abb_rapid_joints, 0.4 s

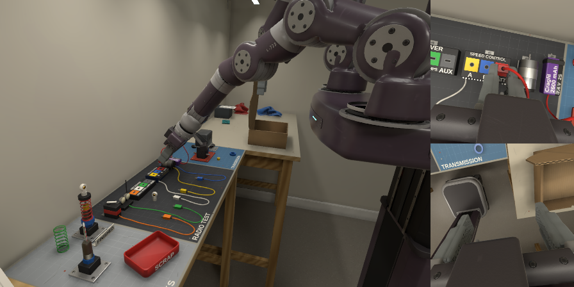R joints 44 18 16 108 0 38 -44, 322 -443 1152, 1 -1 -100, 0 -100 1, 94. L joints -34 71 37 26 -52 24 79, 615 -97 928, 58 -1 -81, 0 -100 1, 15. Torso joints 881. Base. Camera 223 664 1281, 24 -91 -33, -96 -27 4
T_ROB_R: MoveAbsJ [44.1,18.0,15.7,108.1,0.0,37.5,-44.2], vmax, fine, tool0;
T_ROB_R: g_MoveTo 94.0;
T_ROB_L: MoveAbsJ [-33.7,71.1,37.0,25.9,-52.2,23.7,78.5], vmax, fine, tool0;
T_ROB_L: g_MoveTo 14.8;
Set_torso [880.8];
Set_base [0.0,0.0,0.0];

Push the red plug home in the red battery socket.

T_ROB_L: MoveAbsJ [-33.8,74.8,34.0,25.0,-51.0,24.3,77.2], vmax, fine, tool0;
T_ROB_L: g_MoveTo 0.0;
Set_base [0.1,0.0,0.0];
